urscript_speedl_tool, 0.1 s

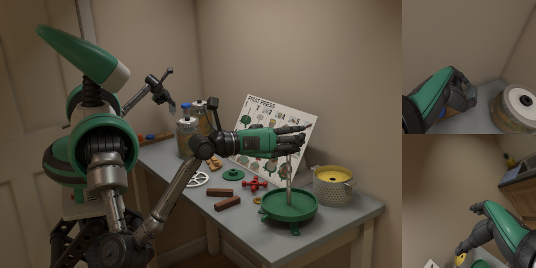R 168 408 1032, 60 15 79, 80 -7 -59, 96, tips 15 -12 123, 21 106 124, 4 106 125, -13 107 122, -28 104 102. L -201 636 2073, 49 83 28, 49 1 -87, 18, tips 15 -23 124, 15 -69 125, 6 -44 66, -9 -40 58, -21 -41 53. Base. Camera 820, -3 36 93, 100 8 0

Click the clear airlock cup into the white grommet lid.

speedl(in_tool([0.000, 0.000, 0.000, 0.00, 0.00, 0.00]), a=5) # right
rq_move(0) # right
set_thumb([0.000, 0.000, 0.000]) # right
set_index([0.000, 0.000, 0.000]) # right
set_middle([0.000, 0.000, 0.000]) # right
set_ring([0.000, 0.000, 0.000]) # right
set_little([0.000, 0.000, 0.000]) # right
speedl(in_tool([0.212, 0.071, -0.076, -0.08, -0.01, 0.12]), a=5) # left
rq_move(247) # left
set_thumb([0.000, 0.000, 0.000]) # left
set_index([0.000, 0.000, 0.000]) # left
set_middle([0.000, 0.000, 0.000]) # left
set_ring([0.000, 0.000, 0.000]) # left
set_little([0.000, 0.000, 0.000]) # left
set_base([0.000, 0.000, 0.00])
